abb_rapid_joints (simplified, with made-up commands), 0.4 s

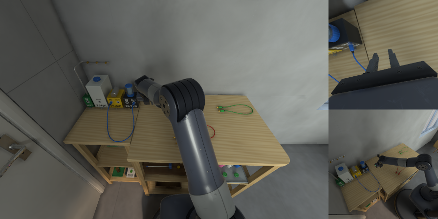R joints -30 48 60 -16 51 37, 642 282 117, 42 0 -91, 2 -100 1, 30. Torso joints 468. Base. Camera 24 159 658, 72 3 -69, 4 -100 0
MoveAbsJ [-29.9,47.9,59.5,-15.7,51.4,36.5], v10, fine, tool0;
g_MoveTo 30.3;
Set_torso [468.1];
Set_base [0.0,0.0,0.0];

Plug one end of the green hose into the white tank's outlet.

MoveAbsJ [-30.1,48.0,59.4,-15.8,51.5,36.6], v300, fine, tool0;
Set_base [-1.7,-115.3,0.0];
